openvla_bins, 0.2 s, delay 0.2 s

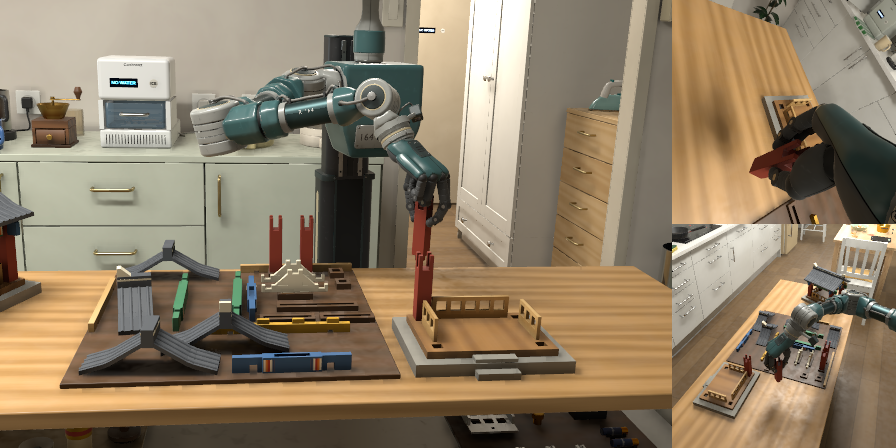R 157 -13 1320, -5 97 25, 79 19 -59, 19, tips 15 29 124, 24 63 125, 7 64 125, -10 42 56, -22 42 51. Base. Camera 480, 3 -97 -25

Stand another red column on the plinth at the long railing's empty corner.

141 131 117 127 140 131 13 128 128 128 128 128 128 128 128 128 128 128 128 128 128 128 128 128 128
